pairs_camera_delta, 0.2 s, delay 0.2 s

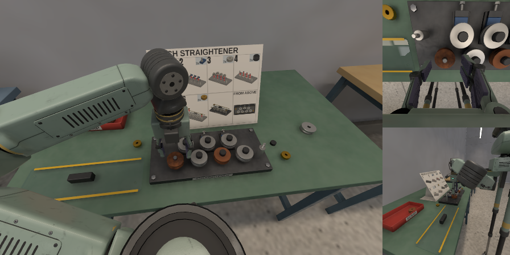R -47 67 464, 0 66 75, 99 -9 7, 62. Base. Head -7 49. Camera 495, 0 -66 -75

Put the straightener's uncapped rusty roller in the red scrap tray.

position x=-3 y=+2 z=+1 rotation rx=-0.1 ry=-0.3 rz=+0.2 | base forward=+0 left=+0 turn_left=+0.0
